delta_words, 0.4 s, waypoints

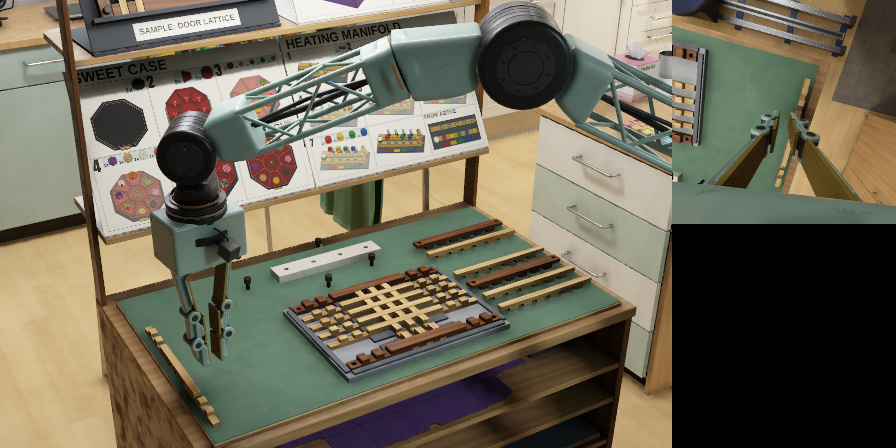R -203 856 1264, 1 100 0, -81 1 -58, 18. Base. Camera 950, 0 45 89, 100 0 0

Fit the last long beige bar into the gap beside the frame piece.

R left 29 down 22 near 15 cw 6 tipleft 1 B500500500
